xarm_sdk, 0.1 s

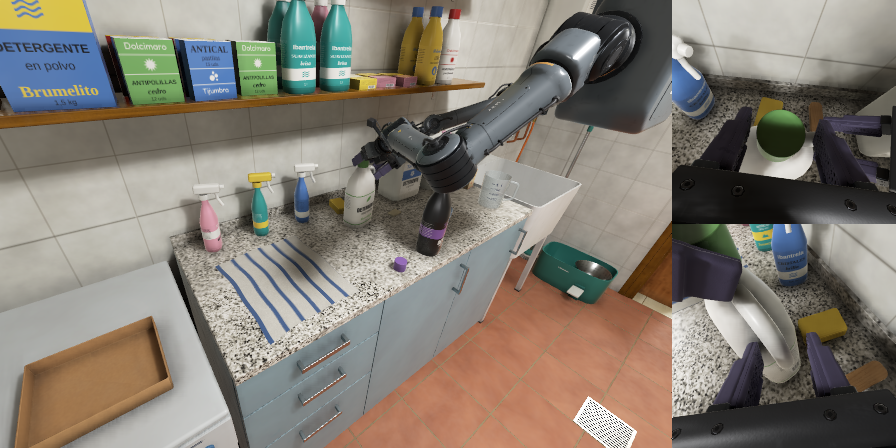R 585 224 1052, 25 74 -63, 94 -33 0, 46. L 573 301 1124, 76 -8 -64, -10 -99 1, 64. Base. Camera -218 1036 1513, 67 -52 -53, -59 -80 5
right.set_servo_cartesian([585.2, 224.4, 1052.5, -179.9, -51.1, 70.8])
right.set_gripper_position(414)
left.set_servo_cartesian([573.1, 300.7, 1123.8, 179.4, -50.0, -5.3])
left.set_gripper_position(579)
base.move(0.0, 0.0, 0.0)

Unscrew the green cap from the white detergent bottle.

right.set_servo_cartesian([585.0, 226.7, 1048.5, -180.2, -50.8, 70.7])
right.set_gripper_position(413)
left.set_servo_cartesian([573.2, 301.4, 1122.2, 179.4, -50.0, -5.4])
base.move(0.1, 0.1, 0.0)
